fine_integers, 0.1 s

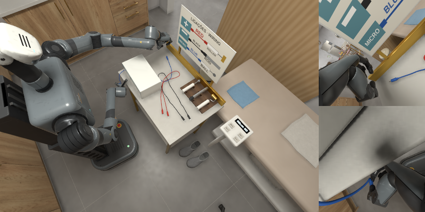R 313 284 695, -23 93 -27, 37 -17 -91, 0, tips 17 34 107, 25 56 109, 6 44 68, -13 41 60. L 732 266 942, 5 21 -98, -99 -9 -7, 10, tips 18 -28 107, 26 -65 109, 6 -44 75, -13 -40 67. Base. Camera 293 -487 1827, 19 35 -92, 88 -47 0
31283,28387,69455,-17701,-5205,-561,0,1678,3415,10699,2475,5611,10926,560,4433,6792,-1327,4053,6019,73211,26566,94208,-21792,19842,1490,1019,1754,-2775,10744,2559,-6489,10905,560,-4399,7502,-1311,-4032,6664,0,0,0

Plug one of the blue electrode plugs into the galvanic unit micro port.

30780,28751,69861,-17551,-5178,-420,0,2005,4788,10049,2380,4235,10044,560,4433,6492,-1327,4153,5719,73213,26548,94213,-21790,19842,1491,1023,1763,-2769,10738,2541,-6515,10901,560,-4401,7512,-1331,-4030,6673,6,3,1
